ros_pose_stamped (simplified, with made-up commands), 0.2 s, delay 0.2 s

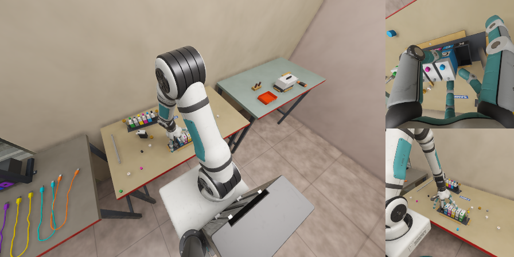R 452 -15 80, 0 -21 -98, 96 28 -6, 54, tips 0 -37 146, 93 -30 143, 16 22 144, -23 34 147, -94 -30 142. Base. Camera 4 148 861, 49 -31 -82, -53 -85 0
pose: {position: {x: 0.4523, y: -0.0154, z: 0.0799}, orientation: {x: 0.593, y: 0.798, z: -0.086, w: 0.062}}
gripper: {position: 0.0539}
thumb: {thumb_x: 0.0000, thumb_y: -0.0366, thumb_z: 0.1461}
index: {index_x: 0.0934, index_y: -0.0303, index_z: 0.1428}
middle: {middle_x: 0.0160, middle_y: 0.0221, middle_z: 0.1437}
ring: {ring_x: -0.0229, ring_y: 0.0339, ring_z: 0.1468}
little: {little_x: -0.0936, little_y: -0.0304, little_z: 0.1424}
base: {forward: 0.0000, left: 0.0000, turn_left: 0.000}

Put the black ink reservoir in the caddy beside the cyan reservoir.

pose: {position: {x: 0.4523, y: -0.0154, z: 0.0800}, orientation: {x: 0.593, y: 0.798, z: -0.086, w: 0.062}}
gripper: {position: 0.0917}
thumb: {thumb_x: 0.0000, thumb_y: -0.0542, thumb_z: 0.1464}
index: {index_x: 0.1102, index_y: -0.0359, index_z: 0.1317}
middle: {middle_x: 0.0313, middle_y: 0.0431, middle_z: 0.1461}
ring: {ring_x: -0.0336, ring_y: 0.0458, ring_z: 0.1463}
little: {little_x: -0.1118, little_y: -0.0362, little_z: 0.1299}
base: {forward: -0.0002, left: 0.0000, turn_left: 0.000}
